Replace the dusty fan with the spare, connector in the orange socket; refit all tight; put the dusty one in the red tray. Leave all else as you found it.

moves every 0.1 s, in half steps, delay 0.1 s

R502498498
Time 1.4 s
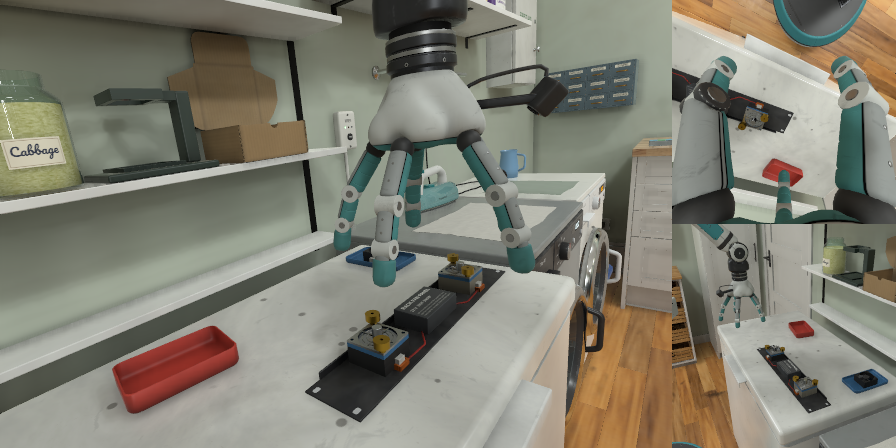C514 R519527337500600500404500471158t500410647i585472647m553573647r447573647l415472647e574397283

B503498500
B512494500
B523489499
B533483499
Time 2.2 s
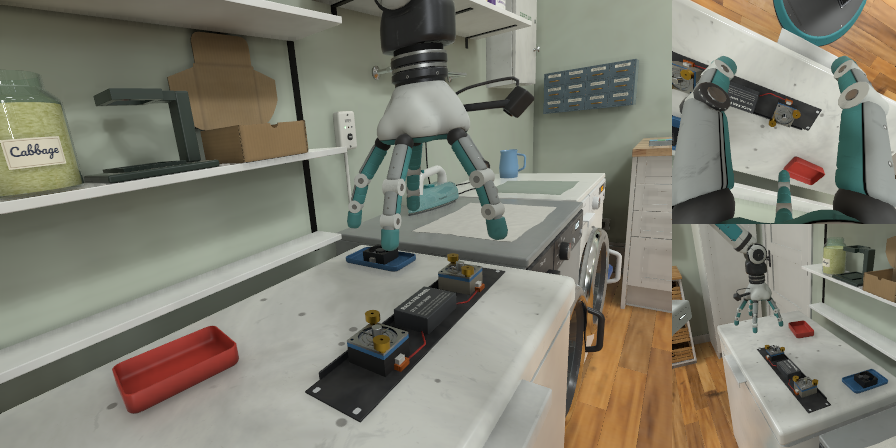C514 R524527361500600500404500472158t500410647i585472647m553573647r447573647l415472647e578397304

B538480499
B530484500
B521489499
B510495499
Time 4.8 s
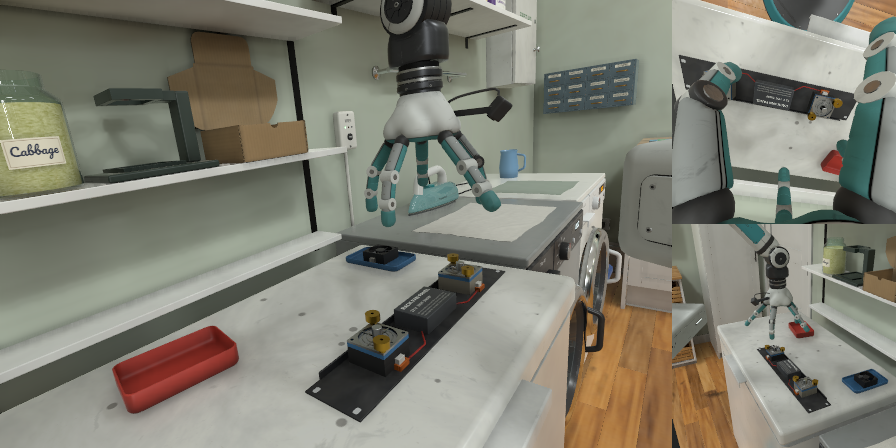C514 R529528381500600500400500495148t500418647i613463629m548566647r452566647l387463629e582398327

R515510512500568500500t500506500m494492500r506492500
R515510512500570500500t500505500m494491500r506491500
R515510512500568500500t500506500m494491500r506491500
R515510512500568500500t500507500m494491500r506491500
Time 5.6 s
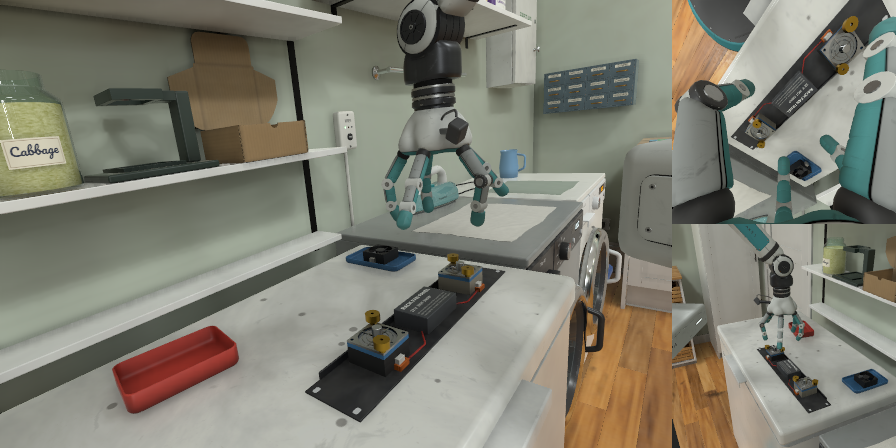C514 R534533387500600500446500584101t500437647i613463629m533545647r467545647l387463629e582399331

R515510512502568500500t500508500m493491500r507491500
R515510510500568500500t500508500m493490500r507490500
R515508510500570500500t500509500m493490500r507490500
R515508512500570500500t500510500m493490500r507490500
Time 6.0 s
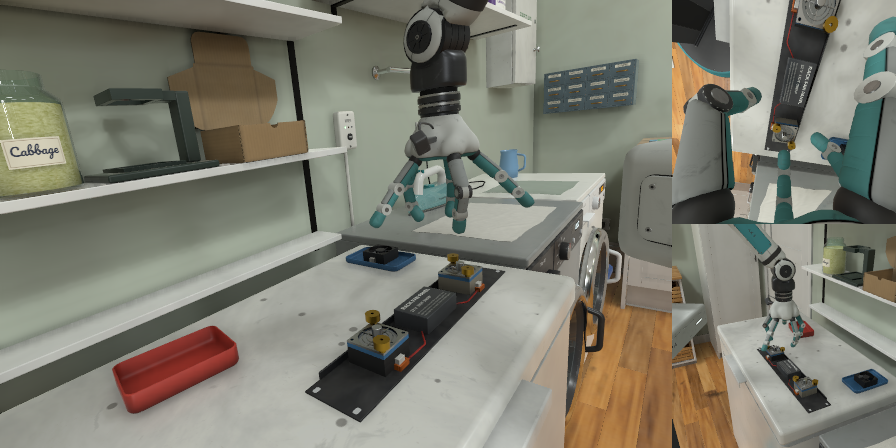C514 R537536391500600500496500600076t500447647i613463629m525535647r475535647l387463629e581400334

R515510512500568500500t500511500m493490500r507490500
R515510512500568500500t500511499m493490499r507490499
R515510512500568500500t500511499m496495499r504495499
R515510512502568502500t500511500m496495500r504495500
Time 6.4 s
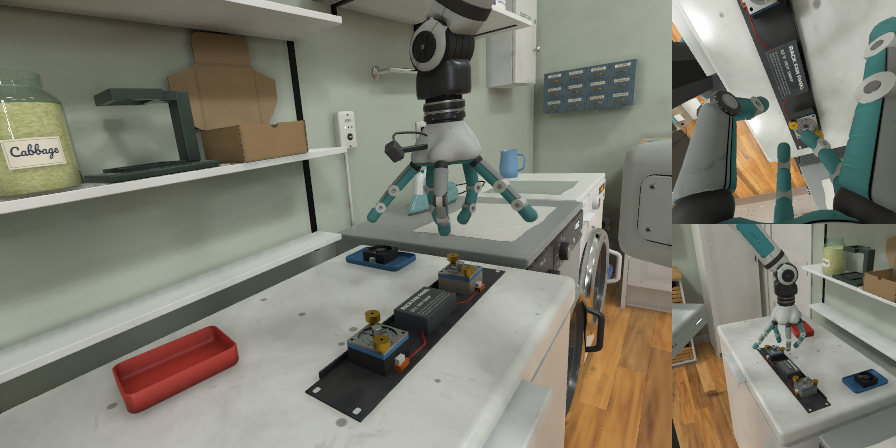C514 R540538394500600500548500588049t500460647i613463629m517523647r483523647l387463629e581402337

R515508512502568500500t500512500
R517508510500568500500t500511500m498497500r502497500
R515510512500568500500t500503498m497496498r503496498
R515510512500568500500t500501500m500499500r500499500
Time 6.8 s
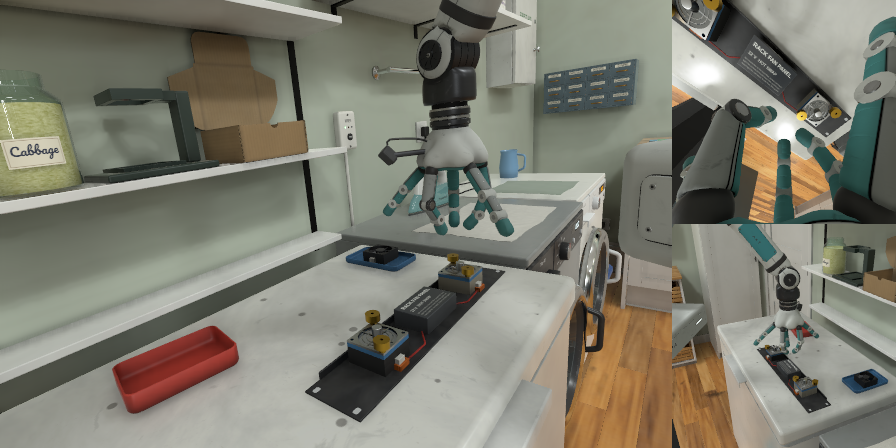C514 R543541397500600500586500551032t500474647i613463629m513518647r487518647l387463629e581403339

R515510512500568500500t500502500
R515508512500568500500t500505499i499501501m498497499r502497499l501501501
R515508512502568500500t500511495i494502505m494492495r506492495l506502505
R515510512502570500500t500501501i501500500m500501500r500501500l499500500
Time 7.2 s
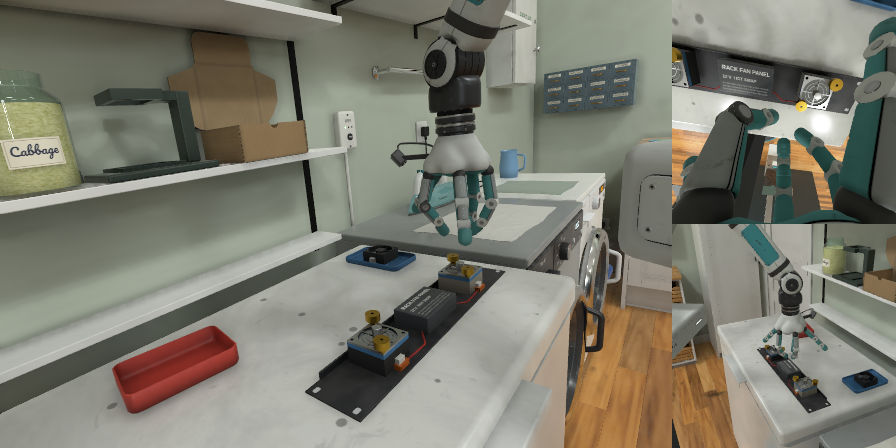C514 R546543400500600499600500501027t500477646i612463629m513517647r487517647l388463629e581404342

R515510510500570500500
R515510510500568500500
R515510510500566500500
R513512511500558500500
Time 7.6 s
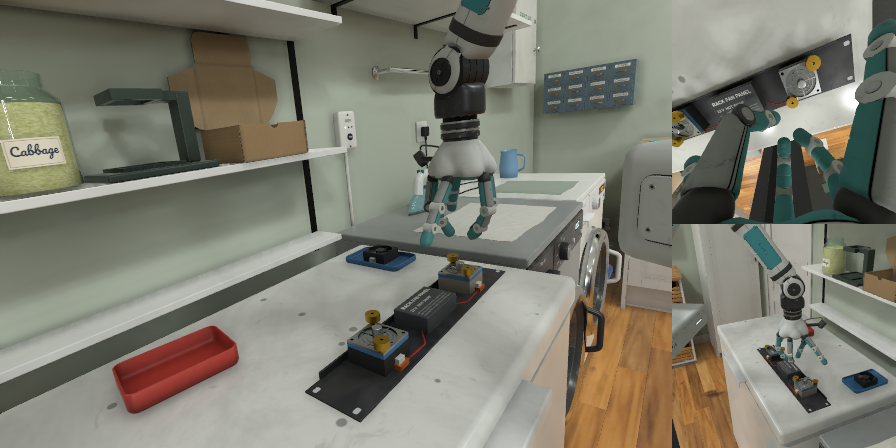C514 R549546403500600500586500450026t500479647i612464630m512517646r488517646l388464630e581406345

R511516509502544500500
R507516505502526500500
R504512500
R504506500
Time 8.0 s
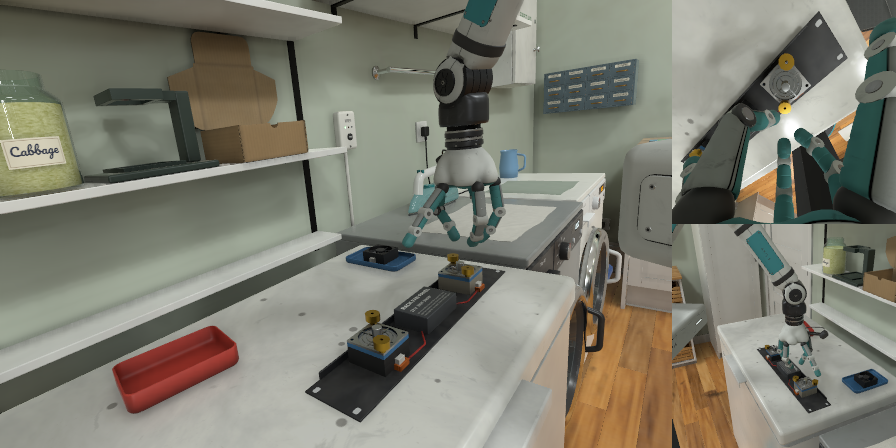C514 R551549405500600500564500423027t500478647i613464629m513517646r487517646l387464629e581407348

hold
hold
R502498498
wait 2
R504496498
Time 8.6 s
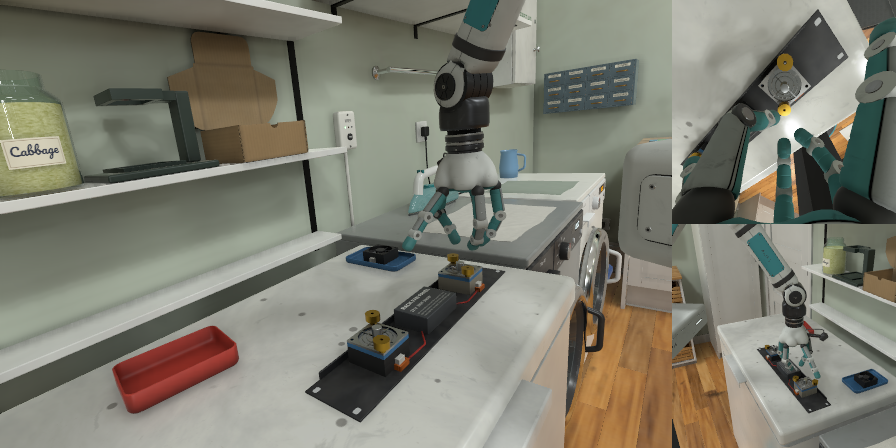C514 R551551405500600500564500423027t500478647i613464629m513517646r487517646l387464629e581408349

hold
hold
hold
R502508500
R502518500
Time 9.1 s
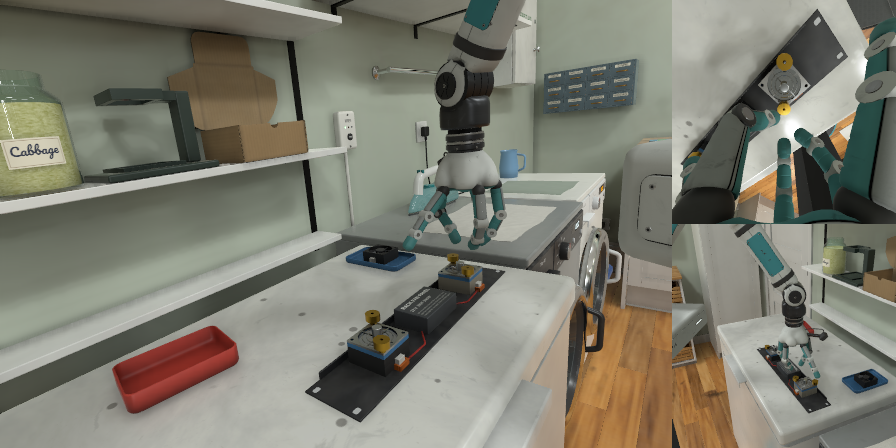C514 R551550405500600500564500423027t500478647i613464629m513517646r487517646l387464629e581408349

R502532502
R504542502
R504540502
R502534500t500502500m499499500r501499500
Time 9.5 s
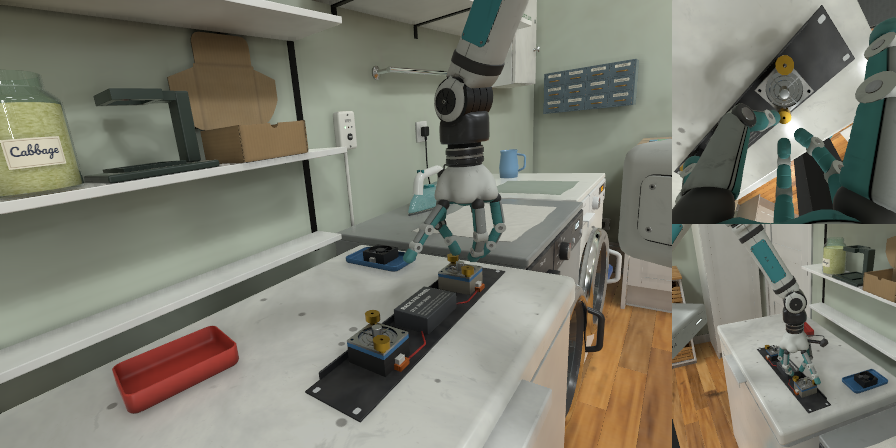C514 R551557405500600500564500423027t500478647i613464629m513517646r487517647l387464629e579411353

R502526498500500502500t500505500m497496500r503496500
R502518498t500505500
R504508500t500505500m497496500r503496500
Rt500502498i500500501m499499499r501499499l500500501
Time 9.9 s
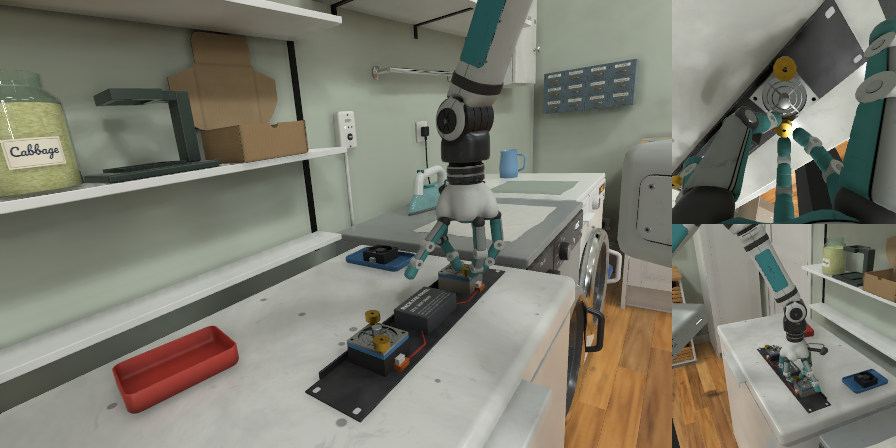C514 R551564405500600500564500423020t500482647i613464629m511515647r489515647l387464629e577415357

Rt500508495i496501504m497495496r504495496l504501504
Rt500513492i494502505m494491494r507491493l506502505
R502498498t500514492i493502506m494491494r507490493l507502506
Rt500514492i494502505m494491494l506502505
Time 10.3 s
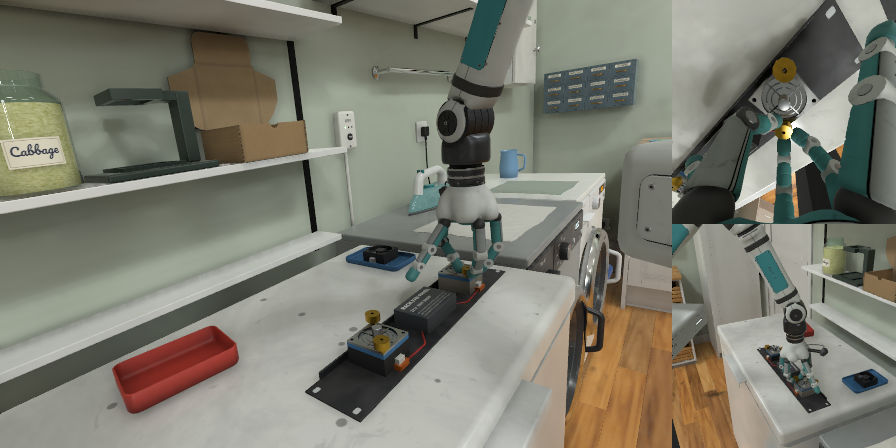C514 R551564406500600500564500423017t500484646i610464632m509513645r490514646l390464632e577415357

R502496498500476500500t500515491i494502505m494491494r507490493l506502505
R502496498500434500500i494502505l506502505
R502498498500406500500i494502504l506502504
R502496498500398500500
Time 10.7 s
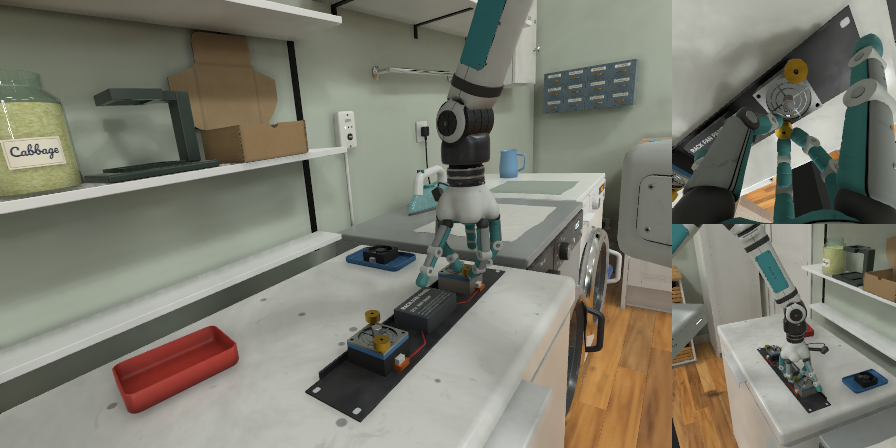C514 R551564406500600500580500440016t500484646i603467638m509513645r491513645l397467638e577415357

R502496498500396500500
R504496498500396500500t500514492i496501502m493491494l504501502
R504496498500398502500i495501503l505501503
R502496498500398502500
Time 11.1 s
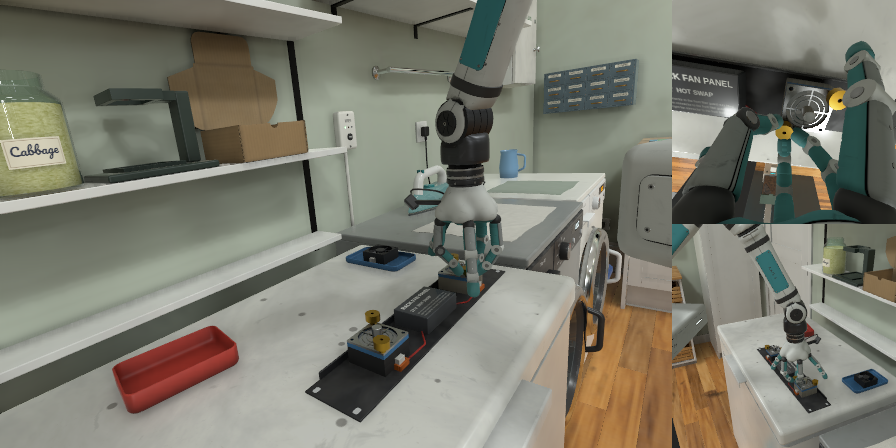C514 R551564406500600500599500515016t500484646i598468641m509513645r491513645l402468641e577415357

R502496498500396500500i496501502l504501502
R502496498500396500500
R502496498500396500500
R504496500500396500500i498501501r507488493l502501501
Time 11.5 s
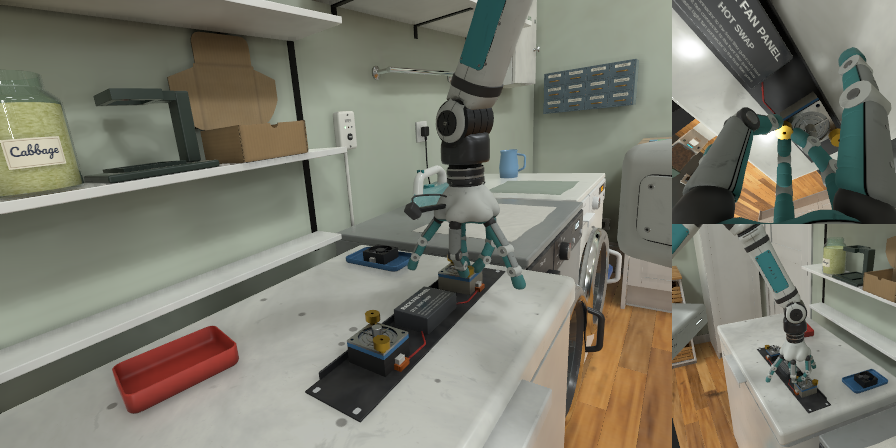C514 R551564405500600500558500581016t500485645i592470644m509513645r490514646l408470644e577415357

R504498500500396500500
R502496498500398500500
R502496498500398500500
R502498498500396500500
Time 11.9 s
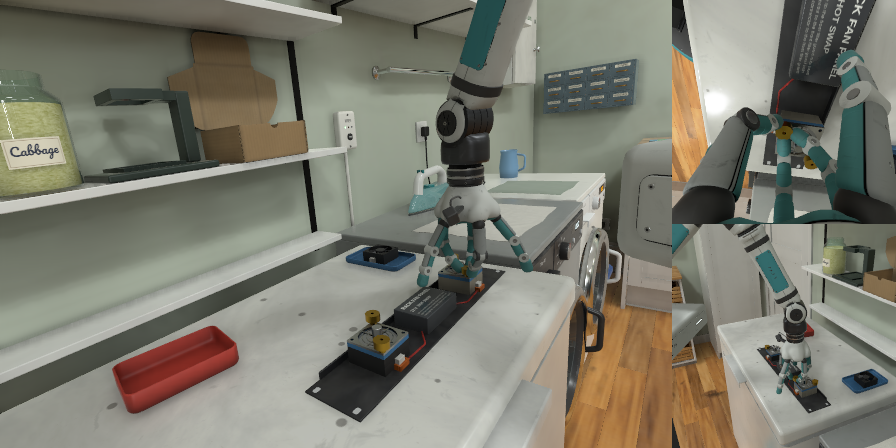C514 R551564405500600500483500599016t500485645i591470645m509513645r490514646l409470645e577415357

R502496500500396500500
R504496500500396500500
R502498500500396500500i499501500m494490494r509490493l501501500
R502496498500398500500
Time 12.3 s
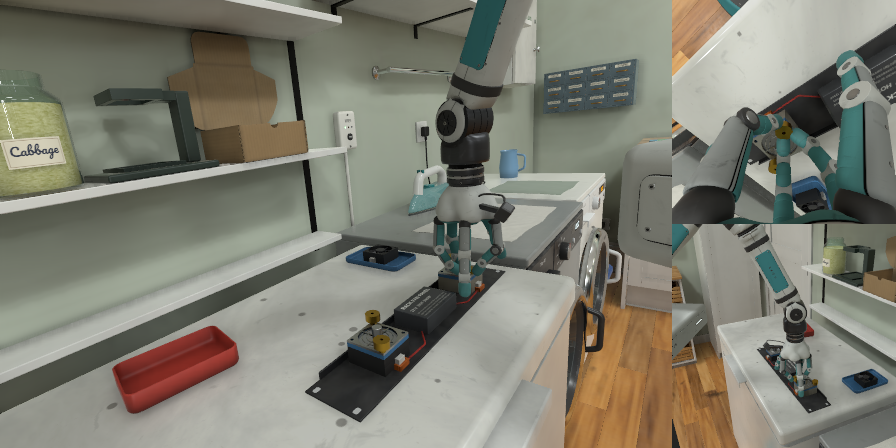C514 R551564406500600500417500556016t500485646i591470645m509513645r490513646l409470645e577415357

R502496498500398500500
R502498498500396500500
R502496498500396500500
R502496498500396500500
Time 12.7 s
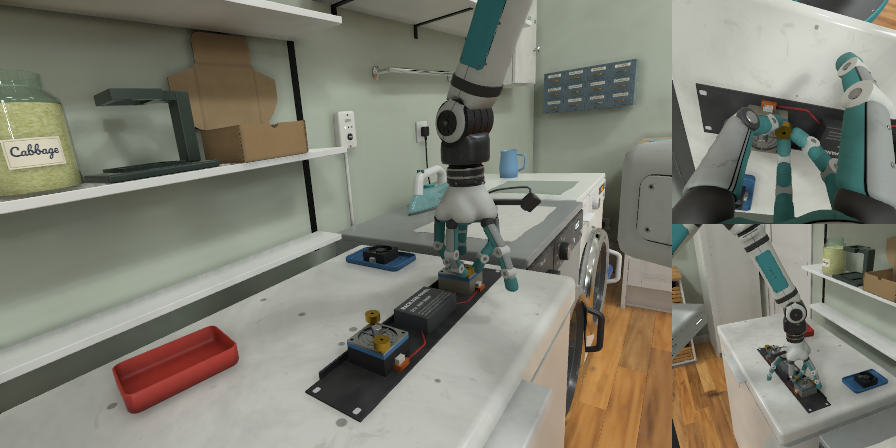C514 R551564405500600500402500481016t500484646i590471645m509513645r490514646l411471645e577415357

R502498498500396500500
R502496498500396500500
R502496498500398502500
R502498498500398502500t500509495m496494496r505493495
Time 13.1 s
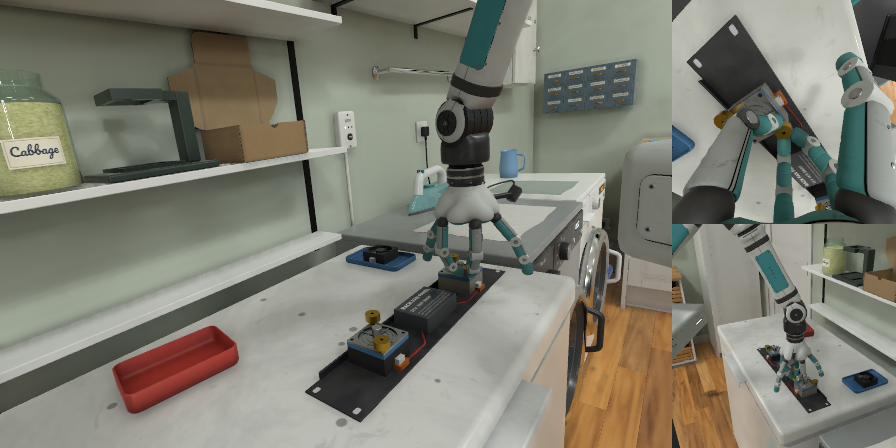C514 R551564406500600500446500416016t500484646i590471645m509513645r490513646l410471645e577415357

R504496498500396500500t500502499m499499499r501498499
R502496498500416500500t500499500m500501500r499500500
R502498500500494500500r500501500
R504498500500568500500t500500499m500501500r500501500
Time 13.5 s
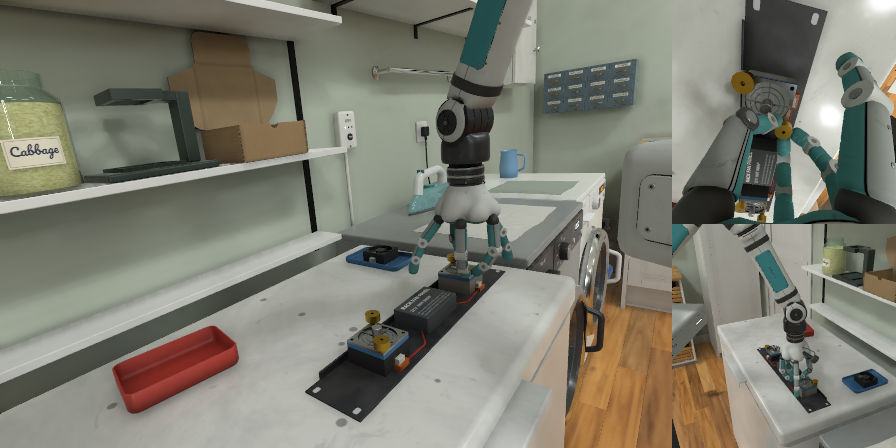C514 R551564405500600500516500401018t500482646i590471645m509514646r490514646l410471645e577415357

R502498498500598500500m501501500r499501500
R502498498500604500500t500498500m501502500r498502500
R502498500500604500500t500498500
R504498500500604500500r499501500
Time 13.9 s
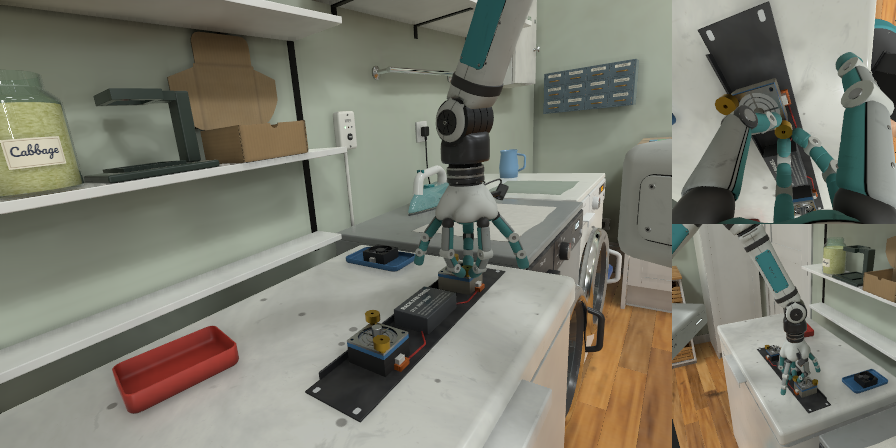C514 R551564405500600500453500411021t500481646i590471645m510515646r489515646l410471645e577415357

R502498500500604500500t500499500i507498497m501501500r500501500l493498497
R502498498500604500500t500499500i513496493m502501500r500501500l487496493
R502498498500602500500t500499500i513495492r499501500l487495492
R502498500500602500500i515495489m501501501l485495489
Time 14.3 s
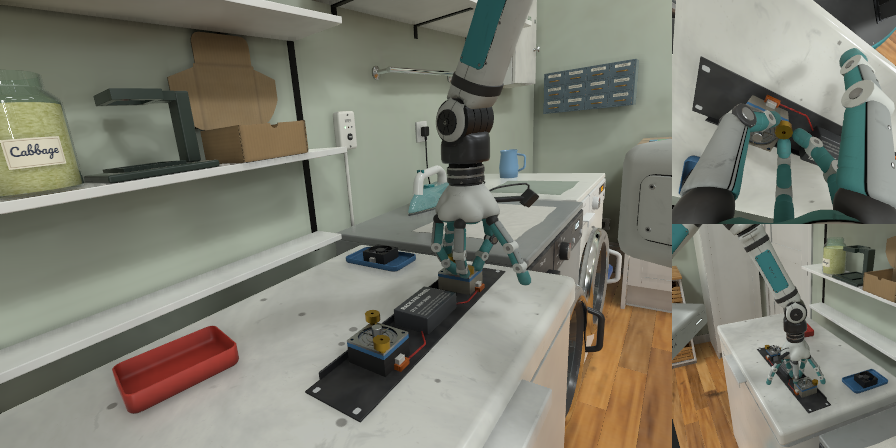C514 R551564405500600500404500472024t500480646i596470642m511516646r488517646l404470642e577415357

R502498500500604500500t500499501i511496491m501501501l489496491
R502498498500604500500i508497493l492497493
R502498498500604500500i504498496l496498496
R502498500500604500500i503499498l497499498
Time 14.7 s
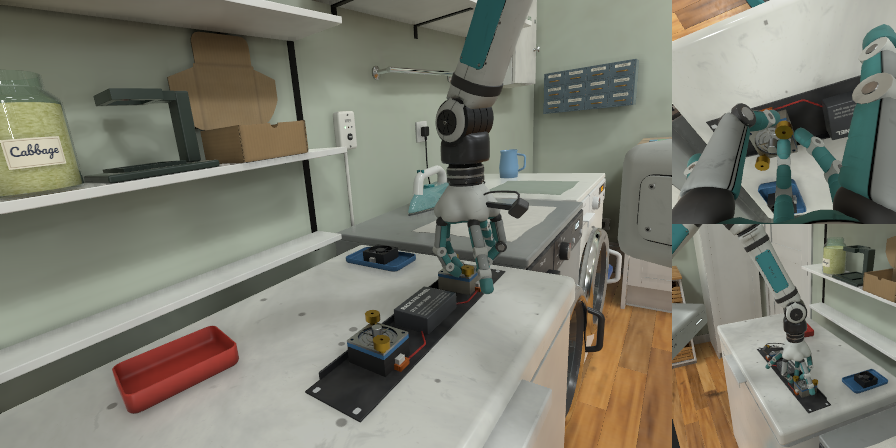C514 R551564405500600500413500549027t500478647i610464631m513517647r487517646l390464631e577415357

R504498500500602502500r498500501
R504500500500602502500
R504500500500604500500r498502502
R502498498500604500500r499501501
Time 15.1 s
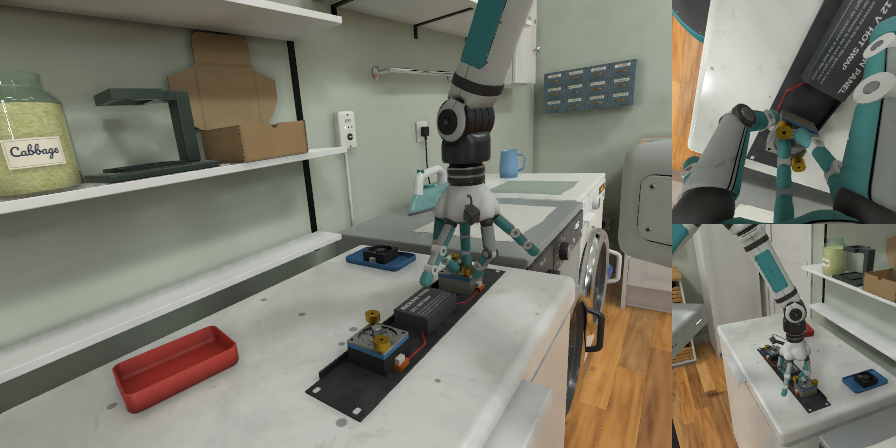C514 R551564406500600500474500596027t500478647i613463629m513517647r487517646l387463629e577415357

R502498498500604500500
R502498498500602500500
R502498500500602500500
R504500500500604502500m499504501
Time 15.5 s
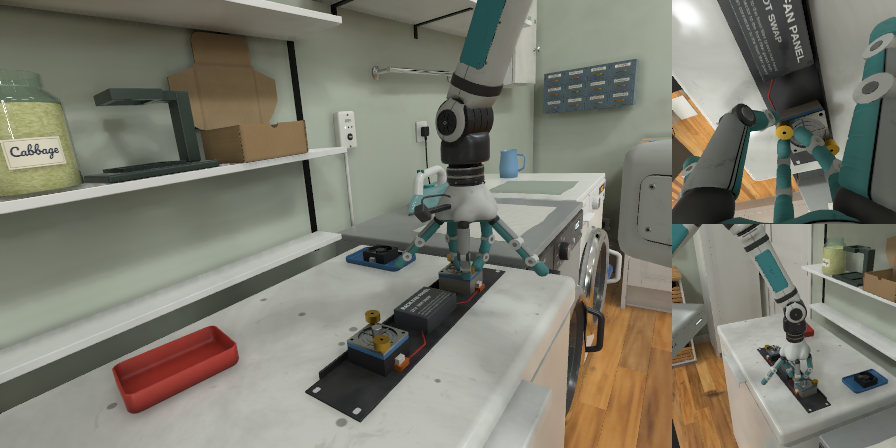C514 R551564405500600500550500586027t500478647i613463629m514514646r487518647l387463629e577415357

R504500500500604502500m500505502
R502498498500604500500m500503501
R502498498500602500500t500502500m499499500r502498500
R502498498500602500500t500506500m497495500r504495500
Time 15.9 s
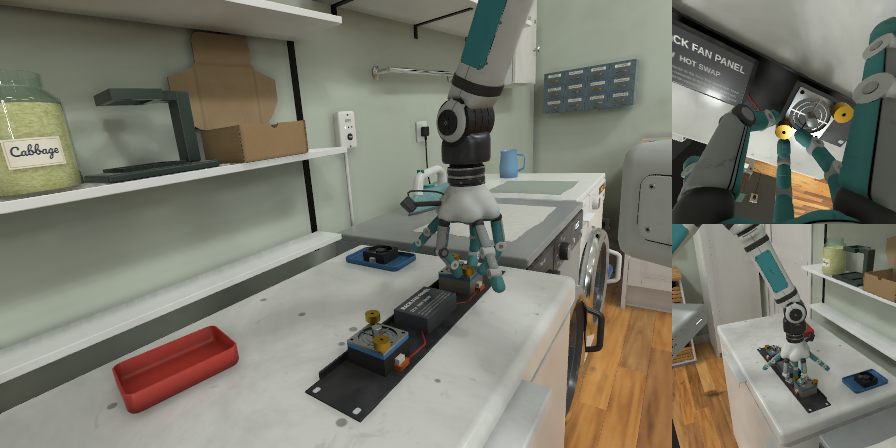C514 R551564406500600500597500524028t500478647i613463629m512519647r487518647l387463629e577415357

R502498500500600500500
R502498500500568500500t500505499m497495499r503496499
R504498498500526500500t500504498i499500501m498496498r503496498l501500501
Rt500509494i496501504m495494495r505493495l504501504
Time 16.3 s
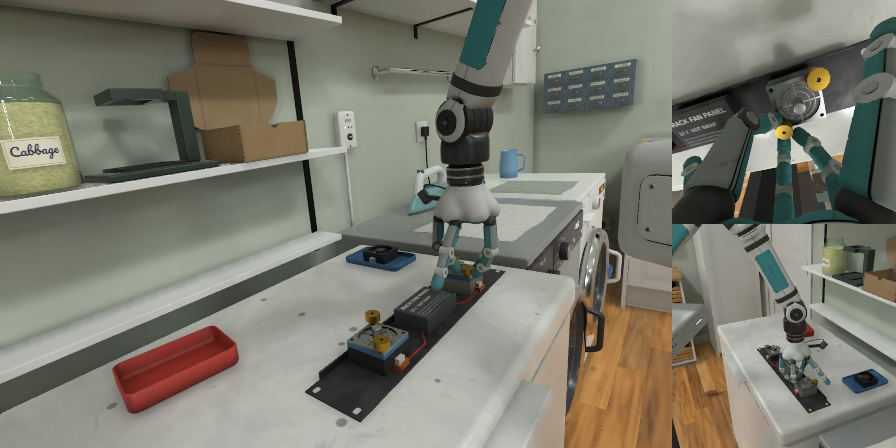C514 R551564406500600500591500458019t500483647i613463629m510515647r490514647l387463629e577415357

Rt500512493i494502505m494492494r506491494l506502505
Rt500513493i493502506l507502506
R502496500t500515492i494502505m493490494r506490494l506502505
R502496500500484502500t500516491i494502505m492490493r507490493l506502505
